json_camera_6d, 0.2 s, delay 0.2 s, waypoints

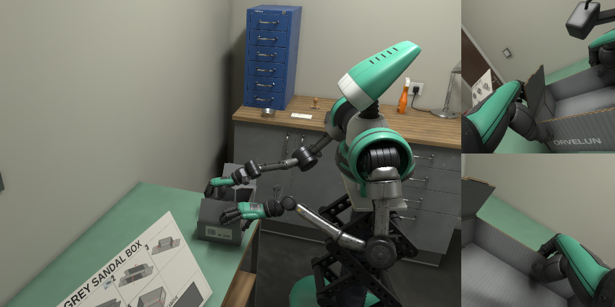R -82 203 1596, -39 89 23, -92 -39 -5, 0, tips 16 41 122, 22 53 126, 6 51 125, -13 49 122, -28 50 110. L 9 256 1415, -56 70 45, 83 45 33, 81, tips 17 3 124, 18 -93 125, 4 -93 125, -12 -94 121, -27 -92 108. Base. Camera 926, 2 -90 -43
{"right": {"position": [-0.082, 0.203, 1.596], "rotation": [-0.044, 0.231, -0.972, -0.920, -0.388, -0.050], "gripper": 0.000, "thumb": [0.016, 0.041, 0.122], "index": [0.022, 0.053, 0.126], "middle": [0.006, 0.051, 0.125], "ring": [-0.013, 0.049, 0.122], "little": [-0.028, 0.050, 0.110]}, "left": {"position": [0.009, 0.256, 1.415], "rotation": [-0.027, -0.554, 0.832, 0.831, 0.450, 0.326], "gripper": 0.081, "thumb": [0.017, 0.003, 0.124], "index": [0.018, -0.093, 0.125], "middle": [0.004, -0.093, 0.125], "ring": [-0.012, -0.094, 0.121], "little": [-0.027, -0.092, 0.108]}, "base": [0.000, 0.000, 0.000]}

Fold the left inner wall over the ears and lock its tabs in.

{"right": {"position": [-0.081, 0.215, 1.601], "rotation": [-0.051, 0.233, -0.971, -0.926, -0.376, -0.041], "gripper": 0.000, "thumb": [0.019, 0.068, 0.108], "index": [0.019, 0.032, 0.116], "middle": [0.005, 0.042, 0.120], "ring": [-0.012, 0.044, 0.120], "little": [-0.027, 0.048, 0.109]}, "left": {"position": [0.005, 0.252, 1.428], "rotation": [0.211, -0.404, 0.890, 0.849, 0.527, 0.038], "gripper": 0.067, "thumb": [0.018, -0.008, 0.126], "index": [0.021, -0.093, 0.125], "middle": [0.004, -0.093, 0.125], "ring": [-0.012, -0.094, 0.121], "little": [-0.028, -0.095, 0.107]}, "base": [0.000, -0.001, 0.000]}
